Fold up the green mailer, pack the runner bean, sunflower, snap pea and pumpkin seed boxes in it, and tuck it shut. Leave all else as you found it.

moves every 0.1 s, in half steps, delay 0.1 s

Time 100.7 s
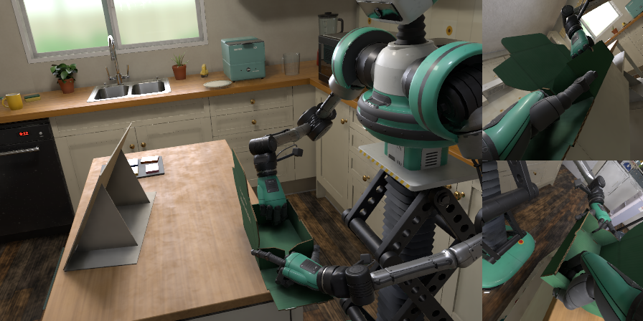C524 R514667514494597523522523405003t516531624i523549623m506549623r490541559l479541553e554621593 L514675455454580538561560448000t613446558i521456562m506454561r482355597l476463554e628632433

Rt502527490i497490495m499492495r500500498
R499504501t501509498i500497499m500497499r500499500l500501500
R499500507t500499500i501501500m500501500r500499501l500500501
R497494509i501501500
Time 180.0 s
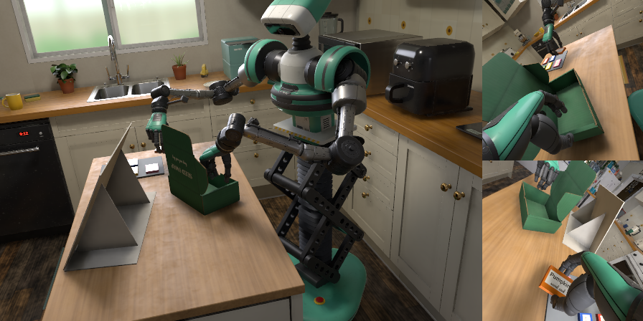C524 R417647630499600500487500401045t515517624i523578625m506577625r490543556l478541551e469617717 L475644544502599510579505439040t515480624i524425625m506426625r490459566l478460559e571626528

R586484435499524499500 L555496439520470491500
R584486434499524499500 L550496440520470491500
R581488431499526499500 L535496439521472492500
R578490425498526496500 L516498439522474494500
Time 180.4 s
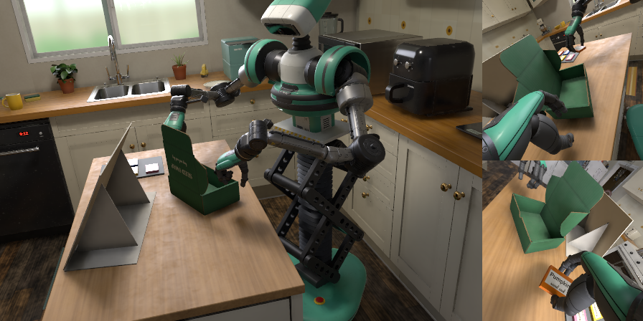C524 R435644616499600500470500405045t515517624i523578625m506577625r490543556l478541551e469622712 L487643532504597525591507459040t515480624i524425625m506426625r490459566l478460559e582625526

R573494423500526497500 L494500442527476495500
R568496419499526499500 L476500444530476495500
R567498414499528499500 L464500445530478495500
R562500413500528500500 L460500446530480498500
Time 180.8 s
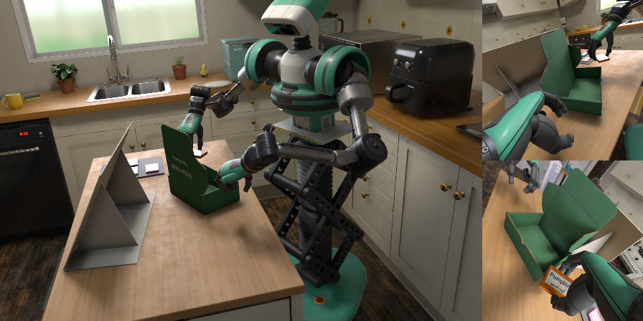C524 R451643598500600500451500413045t515517624i523578625m506577625r490543556l478541551e467631694 L484643520501589545597509478040t515480624i524425625m506426625r490459566l478460559e576624526

R555504409500530500500 L457500449528480499500
R542508405500532500500 L455502452528478499500
R515514402500532500500 L442502465527476501500
R493522403500530500500 L426502482526476502500
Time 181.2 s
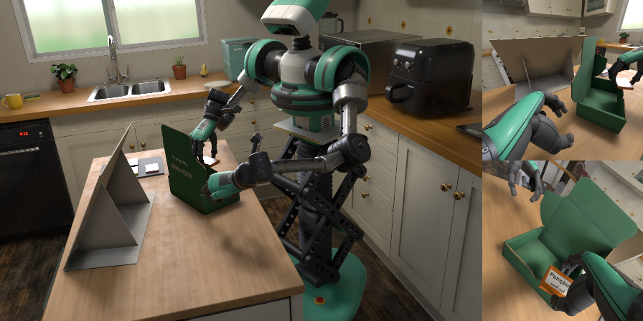C524 R461645578500600500433500426045t515517624i523578625m506577625r490543556l478541551e470635669 L474642509494577564599511497040t515480624i524425625m506426625r490459566l478460559e564621526

R482542423499524499500 L411504504523478505500
R481562450497516500500 L407506526521478506500
R487576476499508501500 L423508556514482505500
R494578495 L446508575510488504500
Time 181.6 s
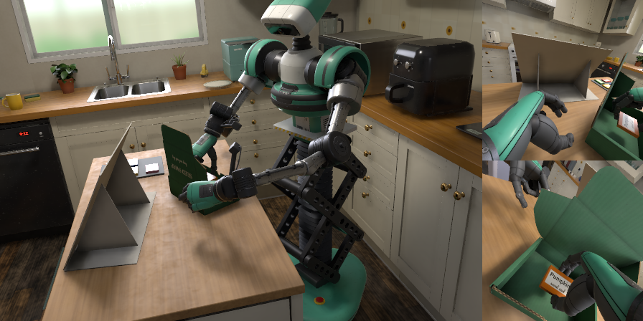C524 R458655563500600500422500438045t515517624i523578625m506577625r490543556l478541551e474636659 L455643512481564574598513515040t515480624i524425625m506426625r490459566l478460559e553622531

R499560501 L472506556
R500538503e500510511
R499524501 L499500501
R497520500
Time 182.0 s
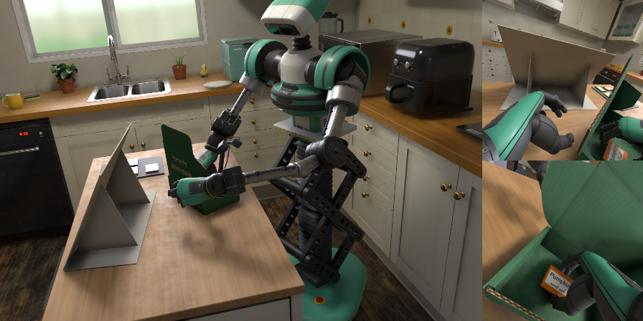C524 R457666563500600500422500438045t515517624i523578625m506577625r490543556l478541551e475639661 L450644521477562575597514518040t515480624i524425625m506426625r490459566l478460559e553627534

R499514501
R499516501t500513498i500495499
R499516501
hold
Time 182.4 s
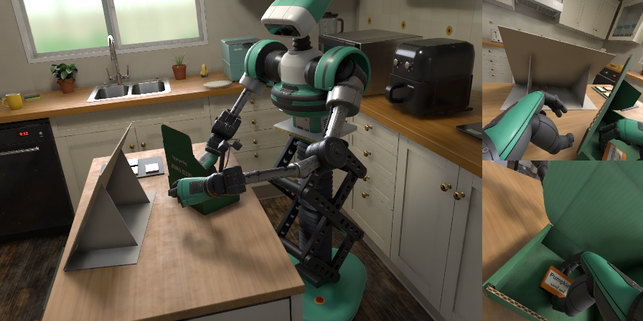C524 R457667563500600500422500438045t515517624i524577625m506577625r490543556l478541551e475638661 L450644521477562575597514518040t515480624i524425625m506426625r490459566l478460559e553627534

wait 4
R499516501
hold
hold
L514498505503496500500
L533496512506494500500
L541498514506496500500
